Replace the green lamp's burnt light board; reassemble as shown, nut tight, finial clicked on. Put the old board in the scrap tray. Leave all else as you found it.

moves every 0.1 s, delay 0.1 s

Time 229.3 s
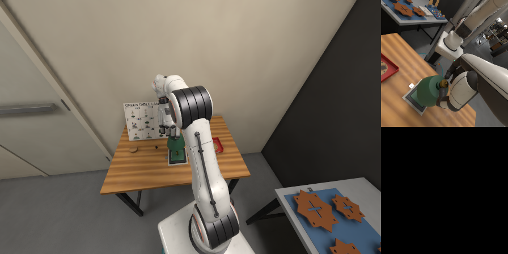C543 R476638381499600500543501410018t524539655i524595656m509562605r486557592l469556584e499547319

R501499498501446499500
R502498498501445499500
R503498499501447499500
R503498500502447499500
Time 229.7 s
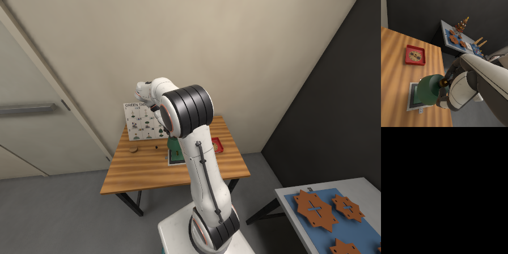C543 R476638381499600499595501470018t524539655i524595656m509562605r486557593l470555584e498541306

R502498500502446500500
R502498500502446500500
R502498500502448500500
R502497500502450501500
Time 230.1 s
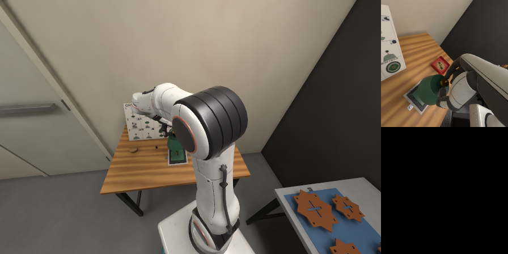C543 R477638382500600499587500549018t524539655i524595656m509562605r486557593l470555584e509534287

R502497500501452501500
R502498500501454501500
R501498501502460502500
R501497501502468502500
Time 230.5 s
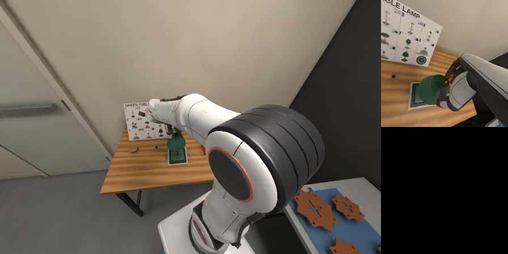C543 R477638382501600498531502595018t524539655i524595656m509562605r486557593l470555584e521532271

R501497501502474502500
R501498501502478502500
R501498502501482502500
R501499502501484501500
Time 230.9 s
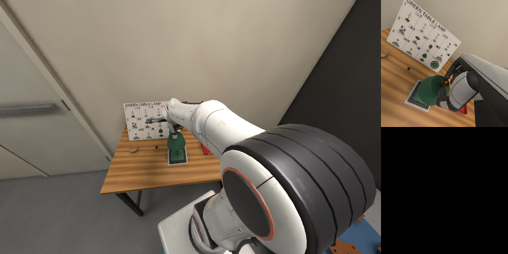C543 R477638382501600499489501599018t524539655i524595656m509562605r486557593l470555584e523533264

R501499501501485501500
R501499500500486501500
R501499501500486501500
R500499501500485501500
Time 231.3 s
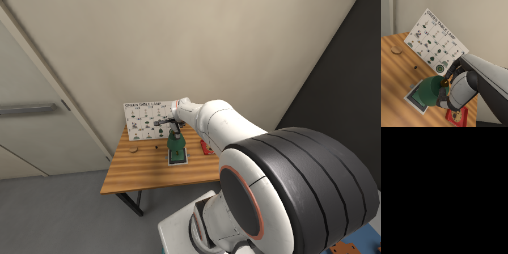C543 R477638383501600500466501594018t524539655i524595656m509562605r486557593l470555584e522533264

R500499501500484501500
R501499501500483501500
R501500501500482501500
R500499501500479502500
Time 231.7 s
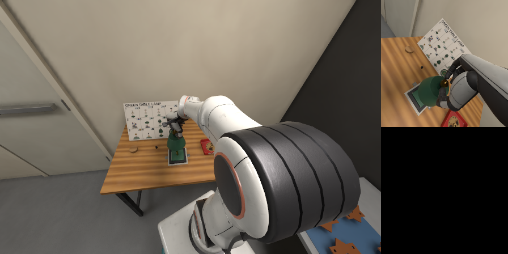C543 R477638383501600500444501583018t524539655i524595656m509562605r486557593l470555584e521532267

R499499501500476501500
R500500501500473501500
R500500500500469501500
R499500501499465501500
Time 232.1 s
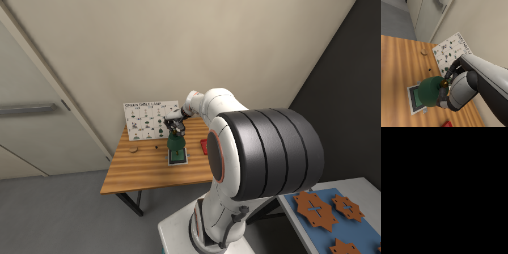C543 R476638383501600501418500557018t524539655i524595656m509562605r486557593l470555584e519532275

R499500501499461500500
R499501500499457500500
R499501499499454500500
R499501499498453500500
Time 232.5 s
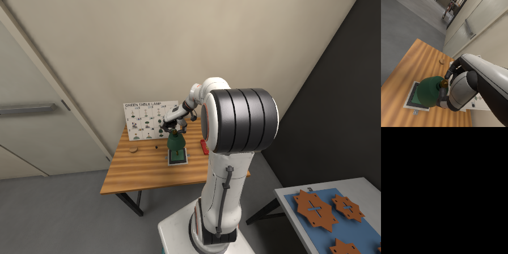C543 R476637383500600502400500502018t524539655i524595656m509562605r486557593l470555584e518534292

R499501499498457500500
R500501499498463499500
R500501498498477499500
R500500498497491499500
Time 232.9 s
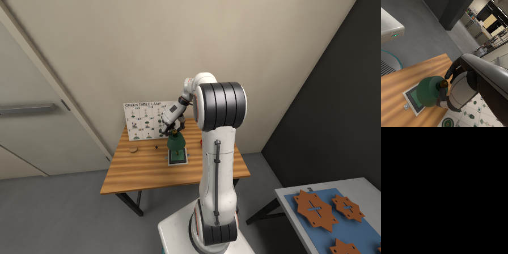C543 R475637383499600502419500441018t524539655i524595656m509562605r486557593l470555584e514540309

hold
R501500500499500499500
Rt500501500
Rt500505500i500496501
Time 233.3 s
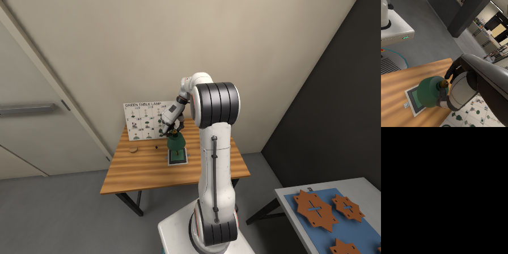C543 R475638383500600500425500434018t524539655i524595656m509562605r486557593l470555584e513541313

hold
Ri500495500
Rt500497500i501494500
Ri501494500
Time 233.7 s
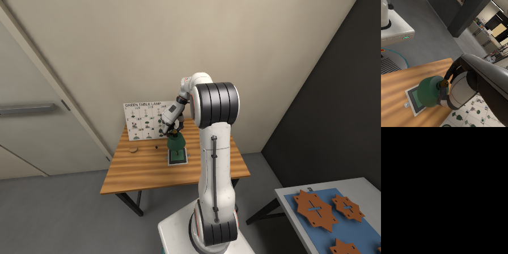C543 R475638383500600500424500434012t524543655i524591657m509562605r486557593l470555584e513541313

Ri501495500
Rt500501499i500499499
R501499499t500504499i500498498m500500499r499500499l500500499
Rt501507498i501495497m500500495r499500496l500500496
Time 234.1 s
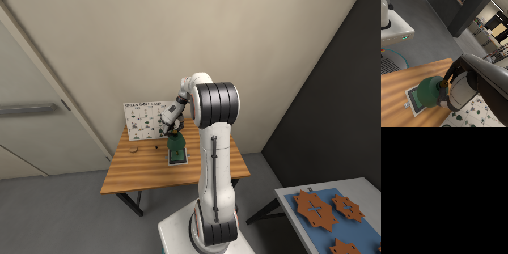C543 R475638383500600500424500434013t524540655i525587657m509562605r486557593l470555584e513541313

Rt501507498i501494497l501500496
Rm500500495r500500496l501501496
R501499499500501500500t501506498i501493497m500500496r500501496l501501496
R501498499500510500500m500500496r500501496
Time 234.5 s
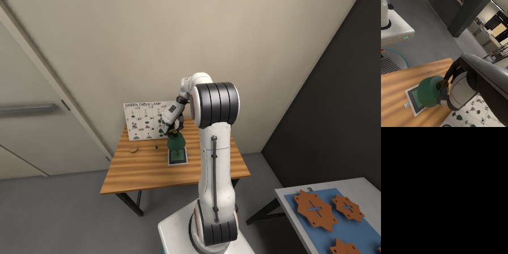C543 R475638383500600500424500435009t525543654i525586656m509562599r486557589l470556580e513541313

R501498499500523500500m500500496r500501496l500501497
R502498500500534500500m500500496r500501496l500501497
R503498500500542500500m500500496r500501496l500501497
R504497500501545501500m500500496r500501496l500501497
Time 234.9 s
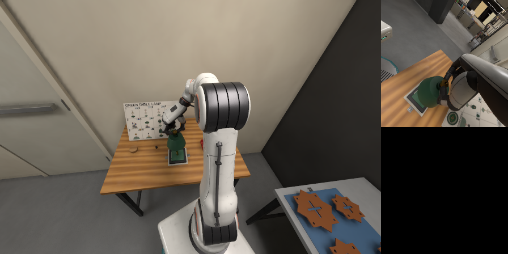C543 R476638383501600499405501468009t524544654i525586656m509562594r486558583l469558576e515538306

R504497499502546501500
R503497498502543500500m500501497r499502498l500501498
R503497498502540500500
R502498498502536500500
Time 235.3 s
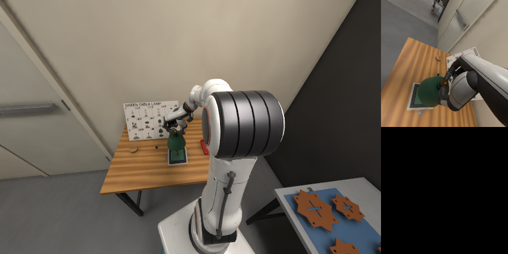C543 R476638383501600498406501533009t524544654i525586656m509563590r486559580l469559573e518533287

R502498498502532500500t501506498m500501499r500502499
R501497498502528500500
R501498498501525500500
R501498498501521500500
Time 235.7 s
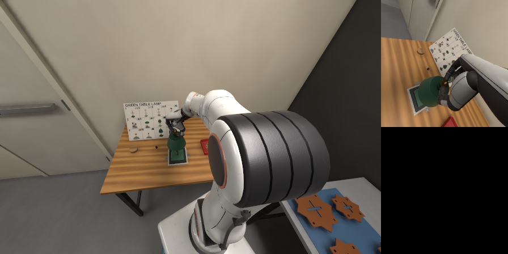C543 R477638383500600499431501572010t524544654i525586656m509564589r486561579l469559572e519532272

R501498498501519499500
R501498498501517499500
R501498498501516500500
R501499499501515500500
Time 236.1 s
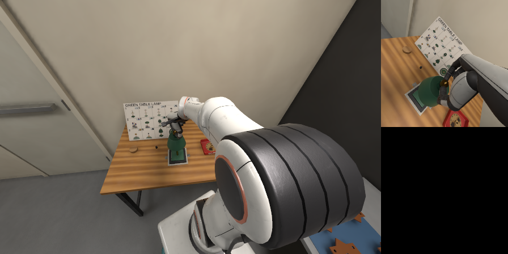C543 R477638382500600499454501589010t524544654i525586656m509564589r486561579l469559572e521532266

R500499499500514499500
R500499498500514499500
R501499498500514499500
R501499498500515500500
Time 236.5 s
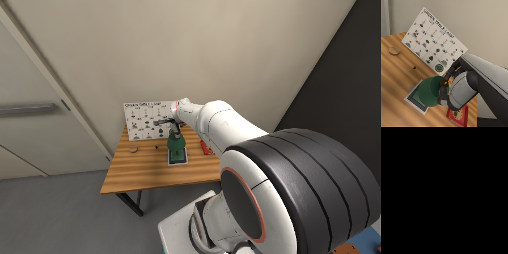C543 R477638382500600500475500597010t524544654i525586656m509564589r486561579l469559572e523533263

R500499499500517500500
R500499498500520499500
R500499498500522499500
R500500498500527499500
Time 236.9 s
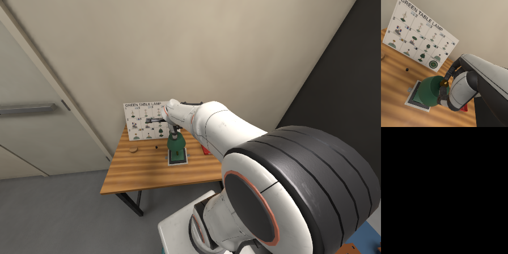C543 R477638382500600500502500600010t524544654i525586656m509564589r486561579l469559572e524533264

R500500498499533499500
R500500498499540499500
R499501498499545499500
R498501498499548499500
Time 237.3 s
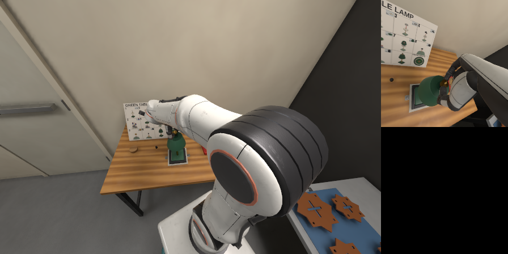C543 R477637382499600501553500585010t524544655i525586656m509564589r486561579l469559572e520532272

R498501497498551499500
R497501497497552499500
R497501498497552500500
R497501498498552500500
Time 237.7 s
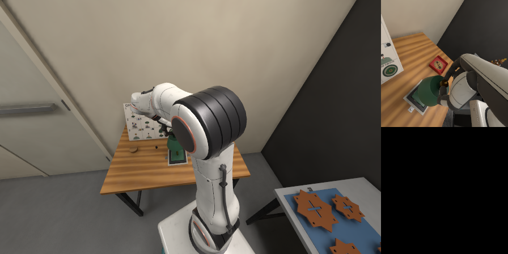C543 R477637381500600502597500524010t524544654i525586656m509564589r486561579l469559572e507534290

R497501498497552500500
R497501499497552501500
R498501500498551501500
R498501500498551501500
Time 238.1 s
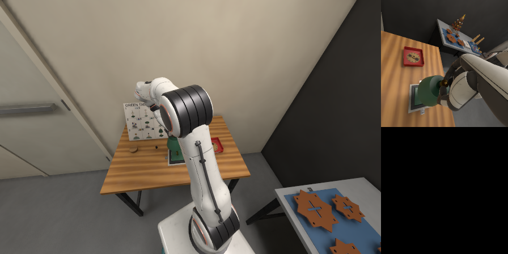C543 R476637381501600502585500447010t524544654i525586656m509564589r486561579l469559572e497542308

R498500500498552501500
R499500500499552502500
R499500500499550502500
R500499500499543502500
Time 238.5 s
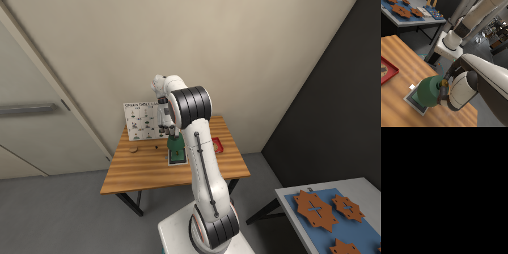C543 R476638381502600501523500403010t525543654i525585656m509564589r486561579l469559572e499548320

R500499501500535502500
R500498500501523502500
R500498499501510503500
hold
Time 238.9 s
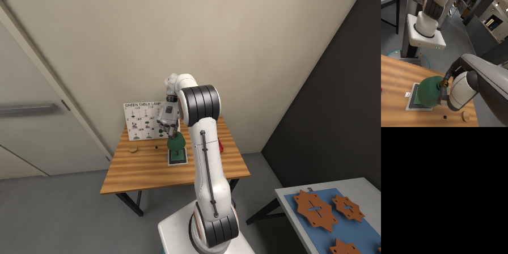C543 R476638382502600500478500403010t524543654i525585656m509564589r486561579l469559572e505547321

hold
Rt501505498i501496499
Rt500501500i500499500
Rt500499500i500501500
Rt500499500
Rt500498499i500502499
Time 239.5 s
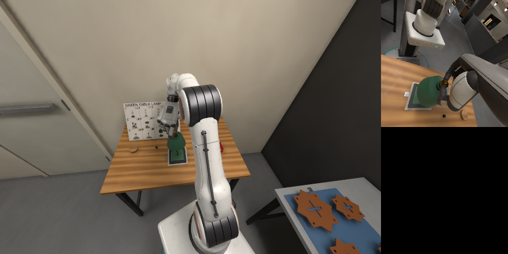C543 R475638382500600500477500403012t524542655i525586657m509564589r486561579l469559572e506547320

Rt500498500i500503500
Rt500497500i500504500
hold
Rt500501500i499503500m500498507r500498506l501498505
Rm500499508r500498505
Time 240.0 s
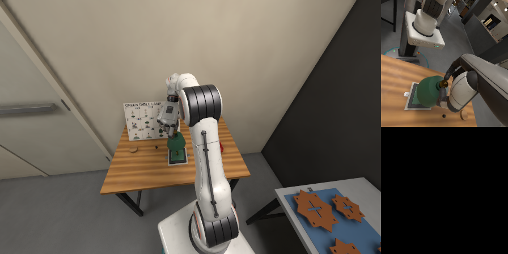C543 R475638382500600500477500403017t524539655i525590656m509564589r486561579l469559572e506547320

R500500499500498500500t499500500i499503500m499501510r500497510l501497508
R501500499500492500500t500499500i500503500m499500509r500499506
R501501499500485500500i500502500m500499508r500500505l500500504
R501501499500477500500m500500503r500500503l501500502
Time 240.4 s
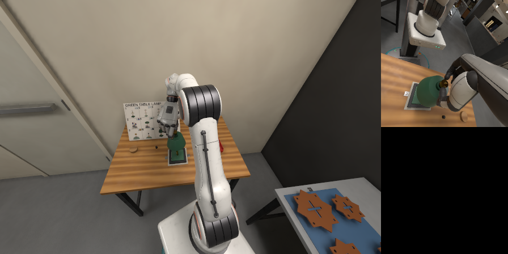C543 R475638382500600500483500402018t524539655i524594656m509563600r486558589l469556580e505547321

R501501498500469499500m500500503r500500503l501500503
R501500498501459499500
R501500497501451499500r500499502l500500502
R501499497500447499500
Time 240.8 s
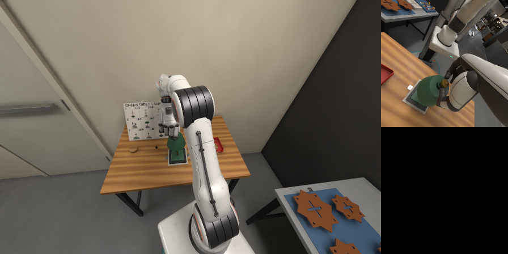C543 R476638382499600500528501404018t524539655i524594656m509562605r486558592l470555584e500548320

R501499498500446498500
R502499498501446498500
R502499498501446499500
R503499499501446499500
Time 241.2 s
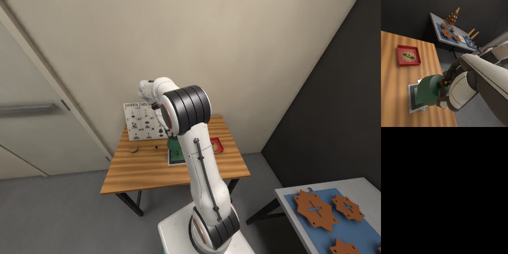C543 R476638381499600500589501455018t524539655i524595656m509562605r486557594l470556584e497543309

R503498500501446500500
R502498500502446500500
R502498500502447500500
R502498500502449500500
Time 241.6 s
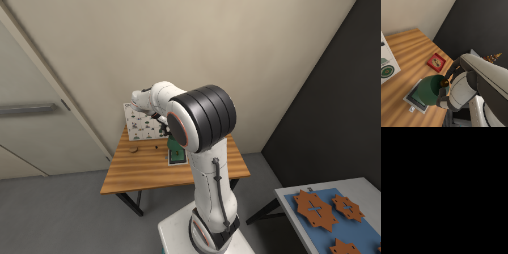C543 R477638382500600499594501535018t524539655i524595656m509562605r486557594l470556584e506535291

R502498501502450501500
R502498500501451501500
R501498500501454502500
R501497501502461502500
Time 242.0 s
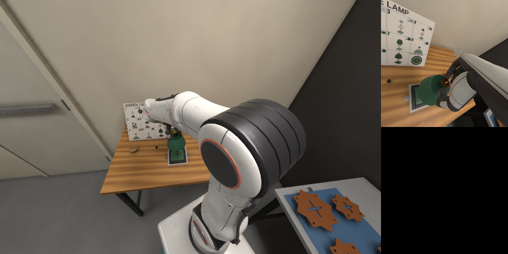C543 R477638382501600498544501590018t524539655i524595656m509562605r486557594l470556584e519532274

R501497501502469502500
R501498501502476502500
R501499501502479502500
R501498501501482501500
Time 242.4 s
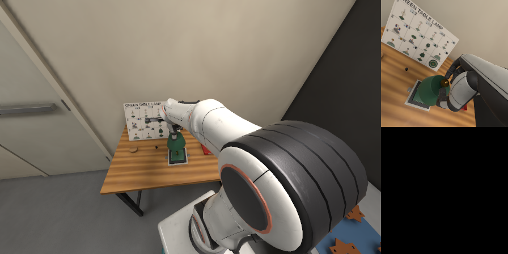C543 R477638383501600499496501600018t524539655i524595656m509562605r486557594l470556584e523532265

R501498501501484501500
R501499501501485501500
R501500501501485501500
R501499501500486501500
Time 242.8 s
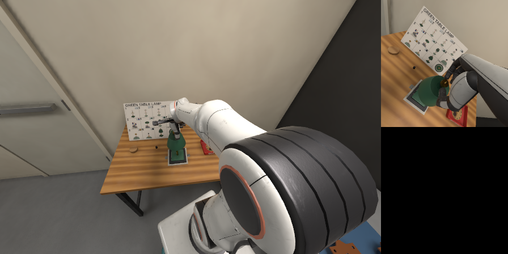C543 R477638383501600500470500595018t524539655i524595656m509562605r486557594l470556584e522533264

R500499501500485501500
R500499500500484501500
R501500501500483501500
R500500501500481501500
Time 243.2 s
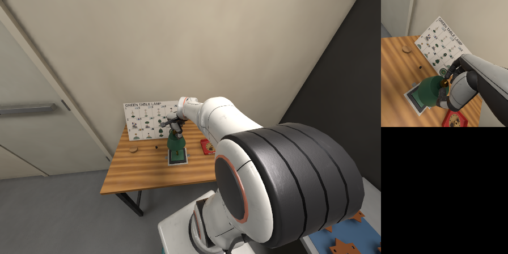C543 R477638383501600500448500586018t524539655i524595656m509562605r486557594l470556584e521532266

R500499501500479501500
R500499501500476501500
R500500501500472501500
R499501501499467501500
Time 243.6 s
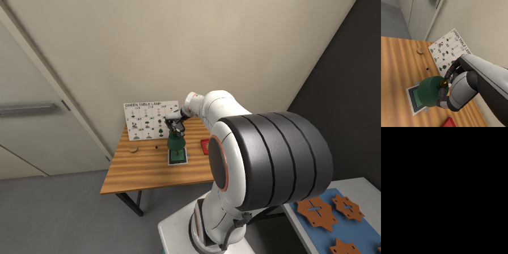C543 R477638383501600501424500565018t524539655i524595656m509562605r486557594l470556584e519532273

R499500500499464500500
R500501500499459500500
R500501499499457500500
R499501499498454500500
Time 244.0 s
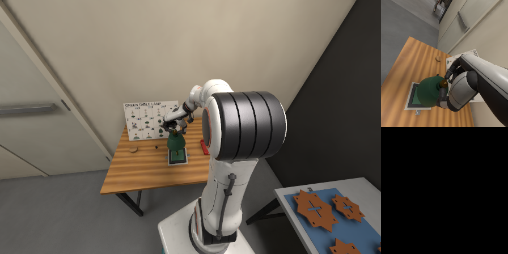C543 R476638383500600502401500515018t524539655i524595656m509562605r486557594l470556584e518533289

R499501499498453500500
R500502499498458499500
R500502499498465499500
R500501499498479499500
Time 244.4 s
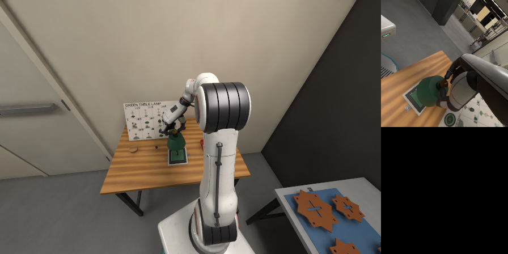C543 R476638383499600502414500450018t524539655i524595656m509562605r486557594l470556584e515539307

hold
hold
hold
hold
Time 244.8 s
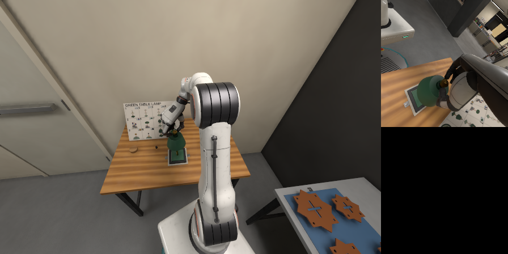C543 R475638383499600501424500435018t524539655i524595656m509562605r486557594l470556584e513541313

hold
R501499498
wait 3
Rt500505500i500495500
hold
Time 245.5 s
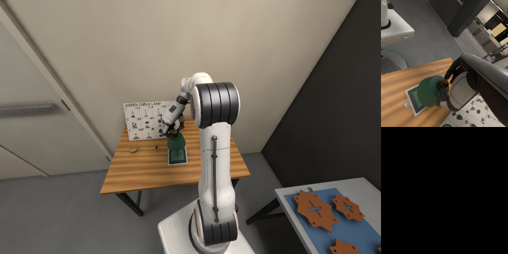C543 R476638383500600500424500435018t524539655i524595656m509562605r486557594l470556584e513541313

Ri500495500
Rt500502500i500495500
Rt500497500i501495500
Ri501495500
